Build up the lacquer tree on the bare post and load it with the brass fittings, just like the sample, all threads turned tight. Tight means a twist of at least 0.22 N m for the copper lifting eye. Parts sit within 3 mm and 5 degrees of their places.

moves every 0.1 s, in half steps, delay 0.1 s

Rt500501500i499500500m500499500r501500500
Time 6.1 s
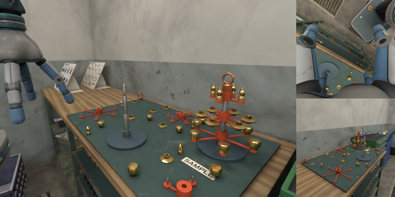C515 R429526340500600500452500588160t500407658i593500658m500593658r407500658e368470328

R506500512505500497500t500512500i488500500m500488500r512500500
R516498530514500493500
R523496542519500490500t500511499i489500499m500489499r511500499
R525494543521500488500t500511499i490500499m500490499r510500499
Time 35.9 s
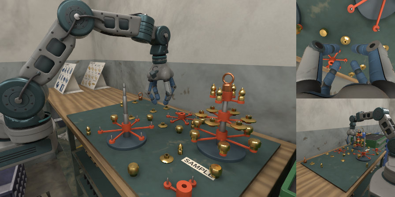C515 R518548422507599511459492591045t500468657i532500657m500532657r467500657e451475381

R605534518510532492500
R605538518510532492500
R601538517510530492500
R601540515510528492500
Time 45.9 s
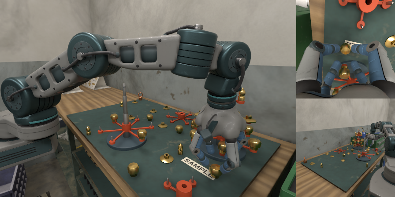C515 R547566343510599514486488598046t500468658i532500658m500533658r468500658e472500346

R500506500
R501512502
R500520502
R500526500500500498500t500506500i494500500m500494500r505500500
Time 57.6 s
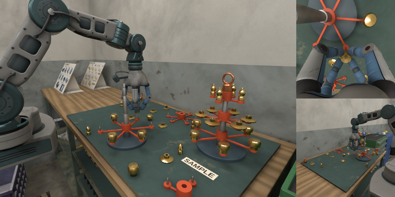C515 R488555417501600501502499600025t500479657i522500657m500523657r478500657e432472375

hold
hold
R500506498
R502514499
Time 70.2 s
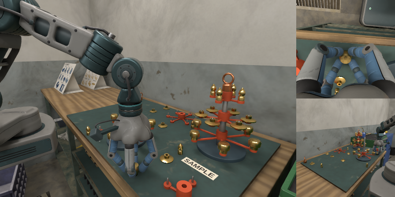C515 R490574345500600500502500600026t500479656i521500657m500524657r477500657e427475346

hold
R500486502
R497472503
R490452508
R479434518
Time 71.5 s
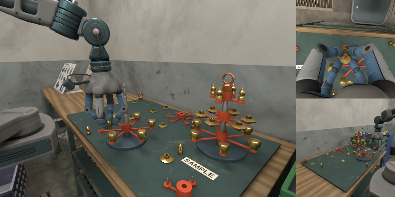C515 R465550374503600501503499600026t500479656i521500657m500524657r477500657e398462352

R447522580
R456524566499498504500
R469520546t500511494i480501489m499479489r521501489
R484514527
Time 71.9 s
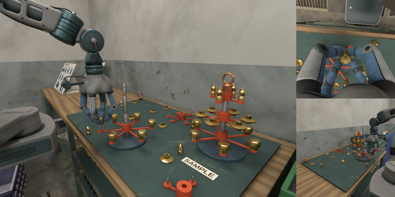C515 R456555388501600500502500600026t500479656i521500657m500524657r477500657e397462354

R493506513t500511495i480501489m499479489r521501489
R497500503500500502500i480501489m499479489r521501489
Ri480501490m499479490r521501489
Ri480501490m499479490r521501489
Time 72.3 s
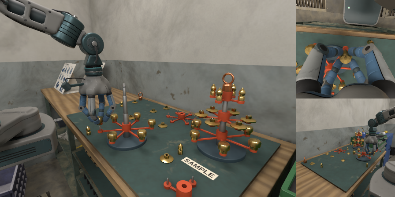C515 R454556390500600500502500600026t500479656i521500657m500524657r477500657e398462355

R500500500i480501490m499479490r521501489
R500506498502500500500i480501490m499479490r521501489
R500514498i480501490m499479490r521501489
R500518498i480501489m499479489r521501489
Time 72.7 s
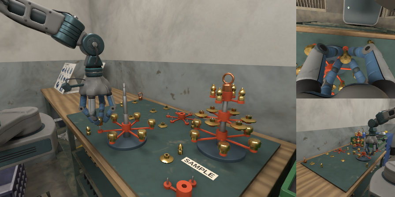C515 R455557390500600500502500600026t500479656i521500657m500524657r477500657e398462356

R500520500500500498500i480501489m499479489r521501489
R500520500i480501489m499479489r521501489
R500518500i480501489m499479489r521501489
R500512500i480501490m498479490r522501489
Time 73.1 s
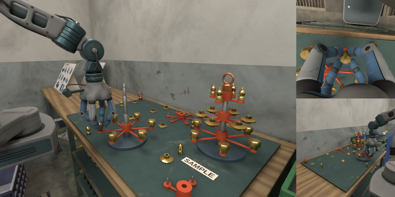C515 R455562390500600501502499600026t500479656i521500657m500524657r477500657e400462356

Ri480501490m498479489r522501489
R500500500i480501490m498479489r522501489
Ri480501489m498479489r521501489
Ri480501489m498479489r521501489
Ri480501489m498479489r522501489
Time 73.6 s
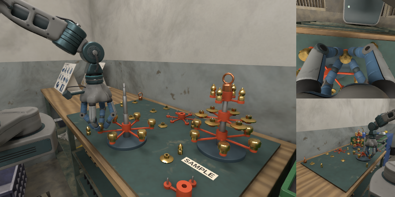C515 R455563390500600501502499600026t500479656i521500657m500523657r477500657e400463357

R500500500t500509497i485501493m499484493r517501493
Rt500503499i495500498m500495498r506500498
Rt500499500i501500500m500501500r499500500
Rt500497500i503500500m500503500r497500500
Rt500495500i504500500m500504500r495500500
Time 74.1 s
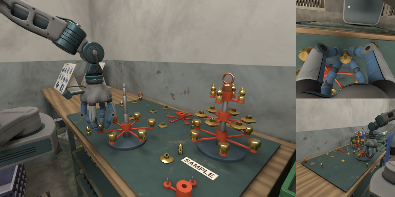C515 R455562390500600501502499600028t500478657i523500657m500525657r476500657e400462357

hold
Ri504500500r498500500
Rt500498500i503500500
R500498500t500494500i507500500m500505500r495500500
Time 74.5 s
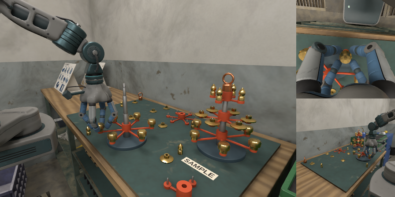C515 R455563390500600501502499600037t500473657i528500657m500529657r471500657e400463357

R500488500
R500476502500502500500
R499458506501510496500
R499444512502516490500t500498500i502500500m500502500r499500500e463496490
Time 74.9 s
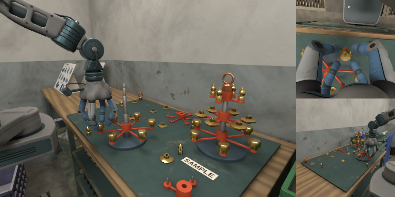C515 R455559390501600501503499600047t500467657i533500657m500533657r467500658e399462356

R503442533503522486500r499500500e473496492
R507448559503524486500i501500500e499494496
R516466584503520488500e530496511
R520484599502514490500e550502532
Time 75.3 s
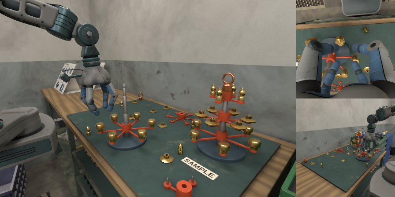C515 R456547399511599502519496598050t500465657i535500658m500534657r466500658e395461354

R528496603502512492500
R540500602502512492500
R557506593502510492500
R567508583502510492500
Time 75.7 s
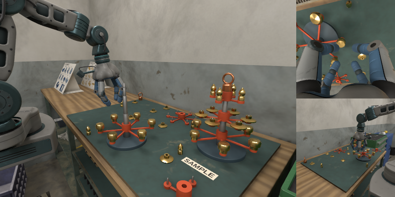C515 R465546423517599502529494596050t500465657i535500658m500535657r466500658e411463368

R578510571504510493500
R586512563504508493500
R594512555504508493500e558534561
R600514546504508493500
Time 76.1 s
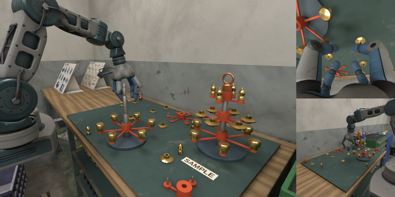C515 R480548436521598502534491594050t500465657i535500658m500535657r466500658e421467379

R603514536503508495500
R606514529505508495500
R608516523506510493500
R607514515504510493500
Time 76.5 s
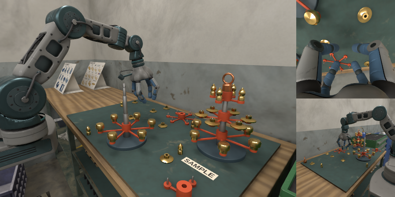C515 R502551444524597503540487591050t500465657i535500658m500535657r466500658e435474392

R609514509504508493500
R610516503505508495500e566546525
R610518495505510495500
R607524492506512493500
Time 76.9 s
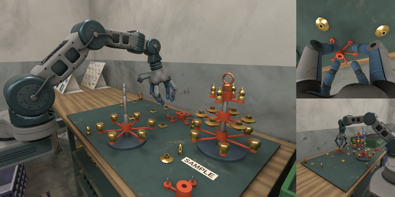C515 R525555447527596504546484587050t500465657i535500658m500535657r466500658e450483400

R589534496506512491500
R569542495506512491500
R541538493506510491500
R520528494506508493500
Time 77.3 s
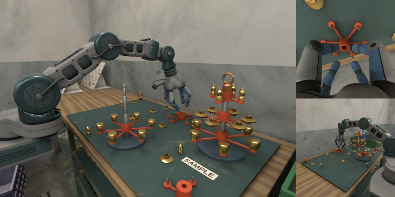C515 R542562446532595505553478582050t500465657i535500658m500535657r466500658e461492404

R505514497
hold
hold
hold
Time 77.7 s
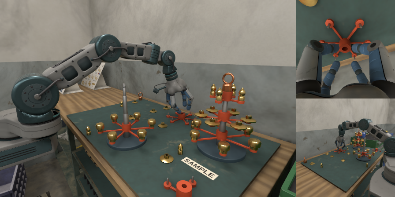C515 R544565446534594506554475580050t500465657i535500658m500535657r466500658e462494403

hold
hold
R500506498
R500514498498500500500
R500524498
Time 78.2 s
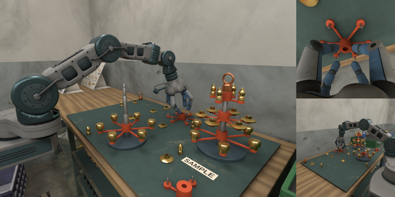C515 R544567446534594506554476580050t500465657i535500658m500535657r466500658e462494404

R500528500t500504500i495500500m500496500r505500500
R499526498
R498522500t500504500i495500500m500496500r505500500
R500516500t500504500i495500500m500496500r505500500
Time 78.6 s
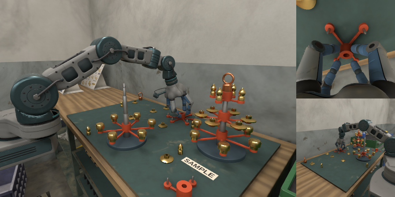C515 R544572445534594505554476580044t500469657i531500658m500532657r470500658e463496404

R500512500t500504500i495500500m500496500r505500500
Rt500504500i495500500m500496500r505500500
Rt500504500i500500499m500496500r505500500
Rt500504500i501500500m500495500r502500500
